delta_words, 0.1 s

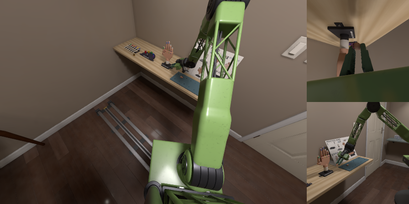R 186 650 917, -58 59 56, -55 22 -81, 16. Base. Camera 725, 0 82 58, 100 0 0

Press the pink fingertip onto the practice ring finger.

R up 18 near 4 tipaway 5 ccw 6 tipright 4 close 16 B500500500
